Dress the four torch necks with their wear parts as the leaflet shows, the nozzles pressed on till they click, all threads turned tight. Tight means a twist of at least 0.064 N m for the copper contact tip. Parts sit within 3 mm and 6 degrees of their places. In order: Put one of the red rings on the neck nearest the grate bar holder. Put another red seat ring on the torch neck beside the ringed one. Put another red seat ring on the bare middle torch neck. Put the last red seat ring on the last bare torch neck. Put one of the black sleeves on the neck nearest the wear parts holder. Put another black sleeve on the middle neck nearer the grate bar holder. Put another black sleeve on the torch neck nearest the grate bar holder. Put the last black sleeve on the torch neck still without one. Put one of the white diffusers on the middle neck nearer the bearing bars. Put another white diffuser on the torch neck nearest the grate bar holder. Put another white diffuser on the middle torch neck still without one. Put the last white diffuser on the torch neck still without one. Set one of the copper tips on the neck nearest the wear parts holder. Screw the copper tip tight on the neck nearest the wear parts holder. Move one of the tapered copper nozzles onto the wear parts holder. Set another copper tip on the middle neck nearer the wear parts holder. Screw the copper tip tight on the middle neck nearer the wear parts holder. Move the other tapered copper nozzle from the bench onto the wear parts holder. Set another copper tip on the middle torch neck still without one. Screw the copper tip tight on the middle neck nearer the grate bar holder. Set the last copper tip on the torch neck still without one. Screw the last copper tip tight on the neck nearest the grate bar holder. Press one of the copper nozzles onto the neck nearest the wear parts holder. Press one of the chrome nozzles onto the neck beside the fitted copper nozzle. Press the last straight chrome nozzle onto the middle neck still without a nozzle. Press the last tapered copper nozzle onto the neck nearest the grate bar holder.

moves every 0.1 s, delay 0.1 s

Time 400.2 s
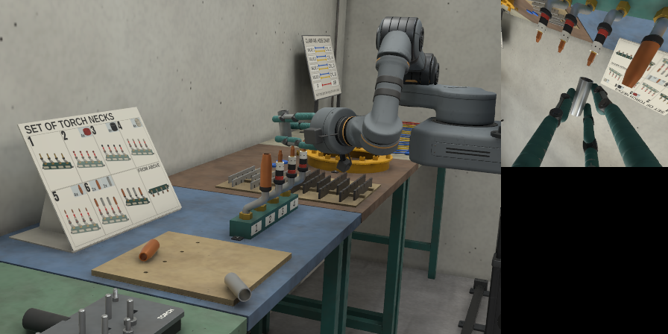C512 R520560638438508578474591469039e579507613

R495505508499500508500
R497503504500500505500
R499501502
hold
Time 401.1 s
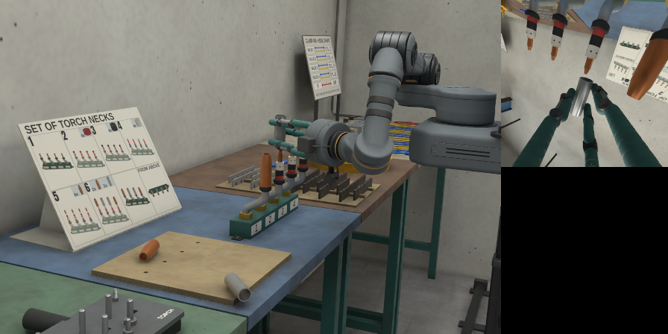C512 R518563642438500578461587469039e576513613

R502509502501500501500
R503515502
R502520501501500501500
R501519501
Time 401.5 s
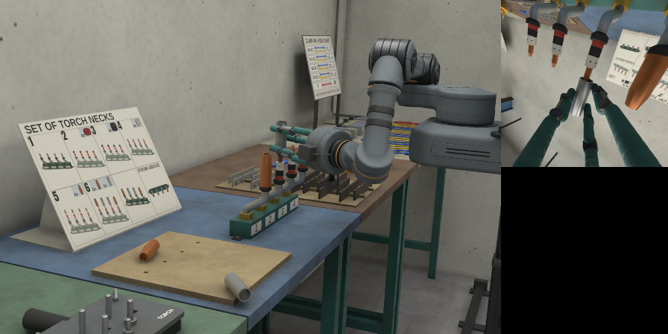C512 R519568643438499578460587470039e576517612

R500515501
R500510500
R500507500
hold
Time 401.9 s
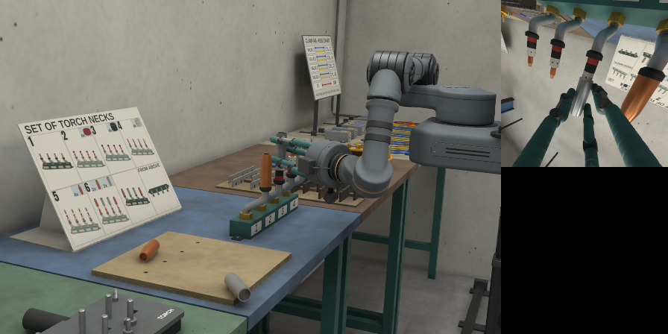C512 R519574643438498578460587470039e575523611

hold
hold
hold
R500506500
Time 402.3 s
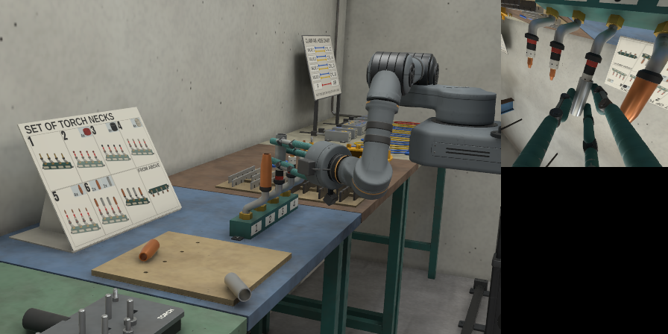C512 R519575643438498578460587470039e575524611

R500512500
R500516499
R500516500
R500515500
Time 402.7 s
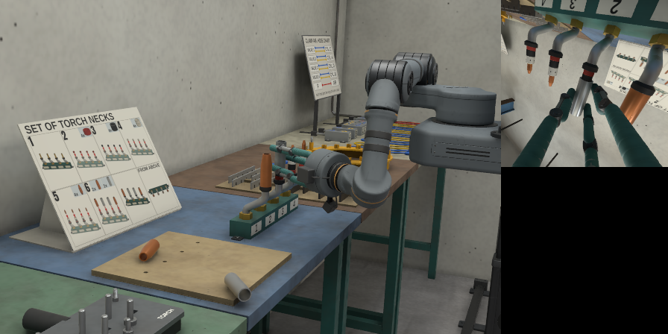C512 R519580643438497578459586471039e575528610

R500514500
R500513500
R501511499
R501508499
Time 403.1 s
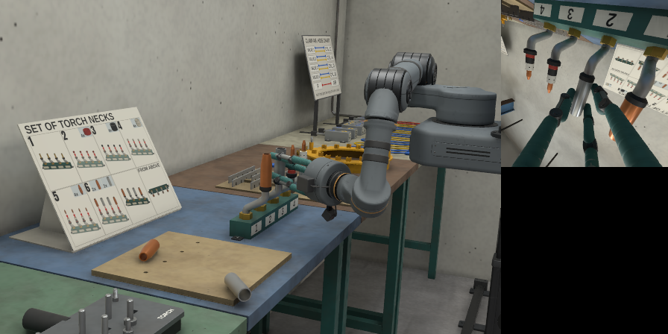C512 R519584643438497578459587471040e574533609

hold
hold
hold
R500502500
R500501500
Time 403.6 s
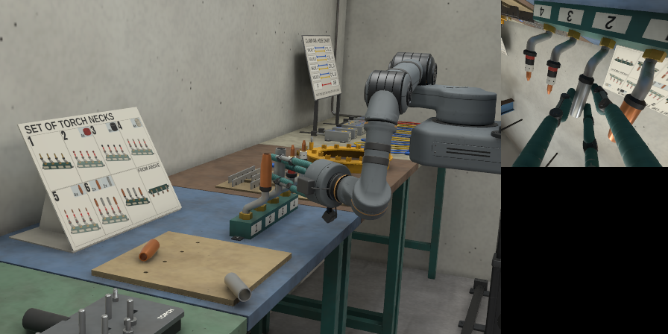C512 R519585643438497578459587471039e574534609

R500499499499500499500
R500498499
hold
R501497499
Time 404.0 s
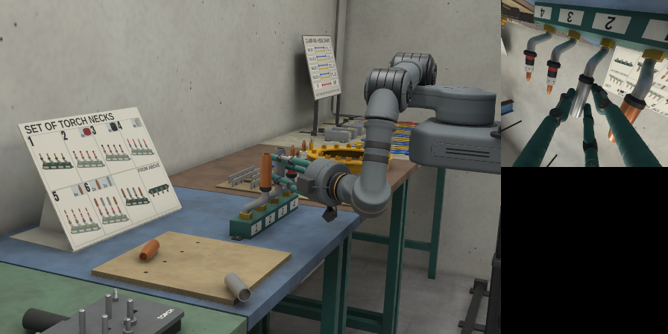C512 R519585643438498578460587470039e574533609

hold
hold
hold
R501500499
R501503499
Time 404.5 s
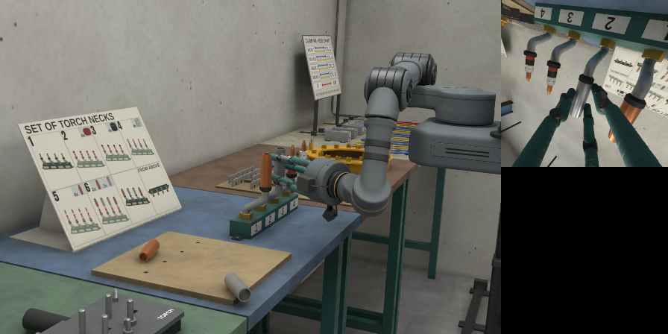C512 R519585643438499578460587470039e575532609

R501505499
R500507499
R500507499
hold
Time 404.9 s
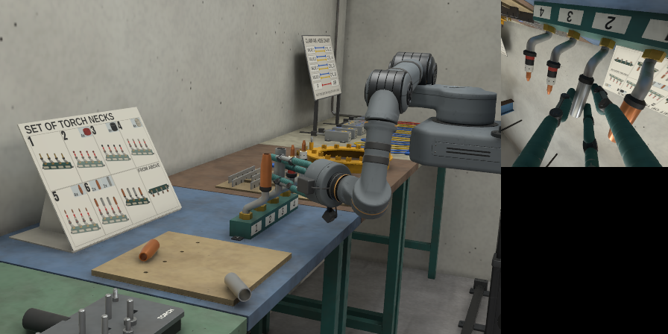C512 R519585643437497578459587471039e574534609

hold
hold
R500504500
R500502500
R500500499
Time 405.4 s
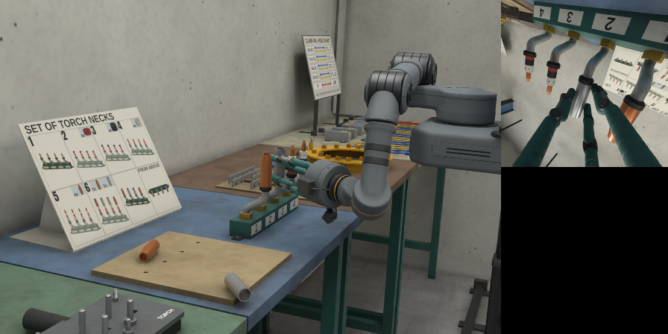C512 R519585643437497578459587471039e574534609

R500499499499500499516
hold
R501499500
hold
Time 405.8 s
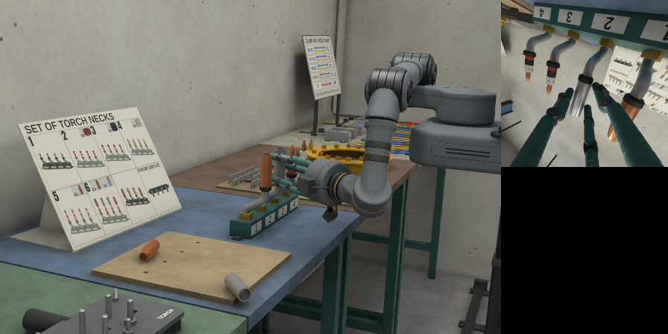C512 R519585643437498578460587470050e575533609

hold
hold
hold
hold
R504497495e504499499
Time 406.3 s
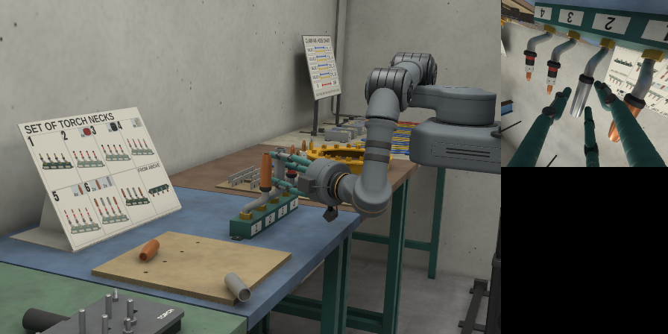C512 R519585643437498578460587470055e575533609

R508493490e507495496
R513487485499500498500e511487494
R514481482499500495500
R509473487498500491500
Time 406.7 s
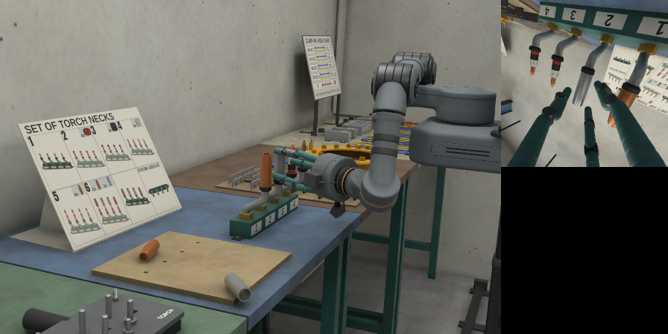C512 R523580638437501578462587469055e578530608

R502466490497499487500
R497465485496499485500e501445508
R494468474495498484500e497451503
R491478461496497484500e495468497
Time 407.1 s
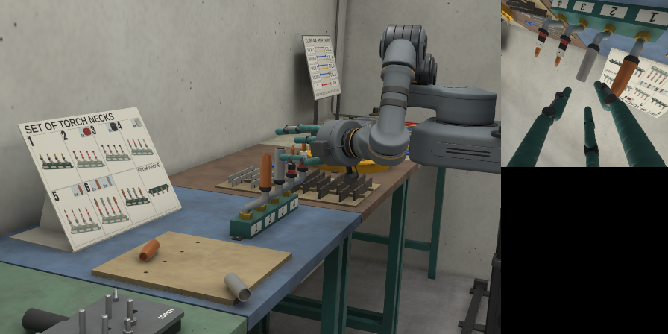C512 R523566631437518576481591463055e581509610

R489488455496497484500
R489497454496496484500
R488501453495495483500
R489502453495494484500
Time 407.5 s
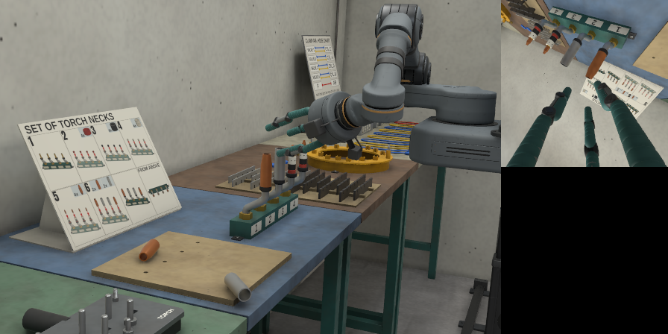C512 R518562612441540570507589456055e577499607

R489502453495494484500
R489502452494493484500
R489502452494493485500
R489501453494492486500
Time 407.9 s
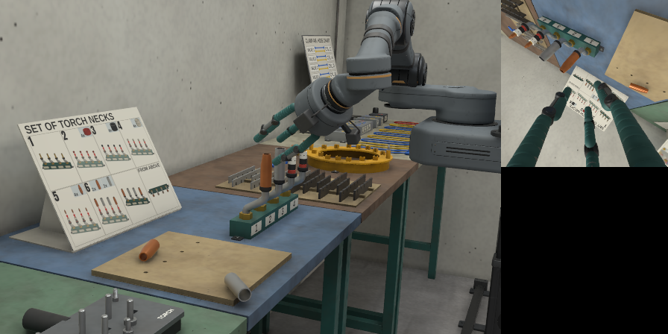C512 R513563591448559561533580450055e571497599

R489502453493491485500e486505481
R490502453493491485500
R490502453493491486500
R489504452493491487500
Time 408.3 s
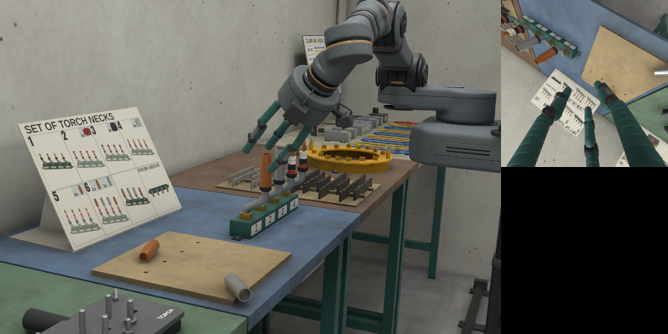C512 R508563570457576548556565448055e564498589

R489506452492490487500
R490511453491489487500
R490516456491489488500
R491525460491490488500
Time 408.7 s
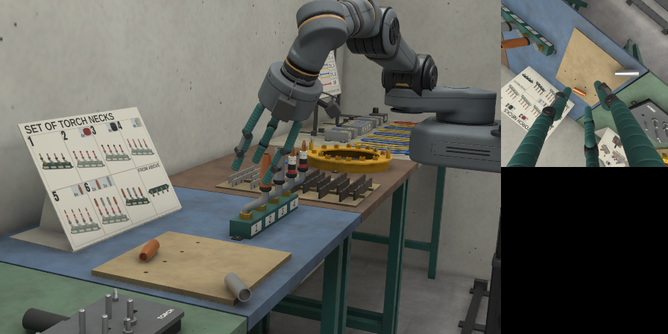C512 R504566549468589533575545451055e558502577

R492534464491489489500
R493541472491489489500
R495545481490489489500e484533502
R496546488489489490500e481531516
